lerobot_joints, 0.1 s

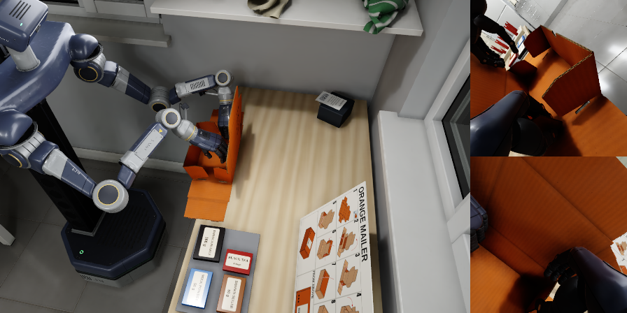R joints 8 72 -70 80 28 -80 56, 602 33 911, 17 1 -98, 98 13 17, 38, tips 15 21 125, 21 73 125, 4 74 125, -12 74 122, -28 75 109. L joints 19 52 -8 56 47 -100 -93, 601 225 819, 22 -1 -98, -4 100 -2, 0, tips 18 -43 122, 21 -55 125, 5 -55 124, -12 -54 121, -27 -57 109. Torso joints 486. Base. Camera 854 -754 1872, -15 63 -76, 98 21 -1
{"right_j1.pos": 7.7, "right_j2.pos": 71.7, "right_j3.pos": -69.5, "right_j4.pos": 80.1, "right_j5.pos": 28.0, "right_j6.pos": -80.0, "right_j7.pos": 56.1, "right_grip.pos": 39, "right_thumb_x.pos": 15.2, "right_thumb_y.pos": 20.8, "right_thumb_z.pos": 124.6, "right_index_x.pos": 20.8, "right_index_y.pos": 72.8, "right_index_z.pos": 125.5, "right_middle_x.pos": 3.9, "right_middle_y.pos": 73.9, "right_middle_z.pos": 125.4, "right_ring_x.pos": -12.3, "right_ring_y.pos": 73.9, "right_ring_z.pos": 121.8, "right_little_x.pos": -27.8, "right_little_y.pos": 75.3, "right_little_z.pos": 109.4, "left_j1.pos": 19.1, "left_j2.pos": 52.4, "left_j3.pos": -8.3, "left_j4.pos": 56.5, "left_j5.pos": 47.1, "left_j6.pos": -99.9, "left_j7.pos": -93.1, "left_grip.pos": 0, "left_thumb_x.pos": 17.5, "left_thumb_y.pos": -42.8, "left_thumb_z.pos": 122.2, "left_index_x.pos": 20.5, "left_index_y.pos": -55.1, "left_index_z.pos": 125.1, "left_middle_x.pos": 4.7, "left_middle_y.pos": -55.4, "left_middle_z.pos": 123.8, "left_ring_x.pos": -12.3, "left_ring_y.pos": -54.2, "left_ring_z.pos": 120.7, "left_little_x.pos": -26.9, "left_little_y.pos": -56.7, "left_little_z.pos": 109.2, "t1.pos": 486.1, "forward.pos": 0.0, "left.pos": 0.0, "turn_left.pos": 0.0}

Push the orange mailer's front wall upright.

{"right_j1.pos": 7.7, "right_j2.pos": 71.5, "right_j3.pos": -69.7, "right_j4.pos": 81.3, "right_j5.pos": 27.1, "right_j6.pos": -80.1, "right_j7.pos": 56.7, "right_grip.pos": 42, "right_thumb_x.pos": 15.2, "right_thumb_y.pos": 17.8, "right_thumb_z.pos": 124.5, "right_index_x.pos": 20.7, "right_index_y.pos": 75.8, "right_index_z.pos": 125.5, "right_middle_x.pos": 3.9, "right_middle_y.pos": 75.9, "right_middle_z.pos": 125.4, "right_ring_x.pos": -12.3, "right_ring_y.pos": 75.9, "right_ring_z.pos": 121.8, "right_little_x.pos": -27.9, "right_little_y.pos": 78.3, "right_little_z.pos": 109.4, "left_j1.pos": 19.0, "left_j2.pos": 51.8, "left_j3.pos": -8.6, "left_j4.pos": 54.8, "left_j5.pos": 46.4, "left_j6.pos": -98.7, "left_j7.pos": -94.3, "left_grip.pos": 0, "left_thumb_x.pos": 18.1, "left_thumb_y.pos": -58.0, "left_thumb_z.pos": 115.9, "left_index_x.pos": 20.2, "left_index_y.pos": -44.8, "left_index_z.pos": 121.5, "left_middle_x.pos": 4.7, "left_middle_y.pos": -53.3, "left_middle_z.pos": 123.0, "left_ring_x.pos": -12.2, "left_ring_y.pos": -53.2, "left_ring_z.pos": 120.3, "left_little_x.pos": -27.7, "left_little_y.pos": -56.1, "left_little_z.pos": 108.6, "t1.pos": 485.2, "forward.pos": 0.0, "left.pos": 0.0, "turn_left.pos": 0.0}
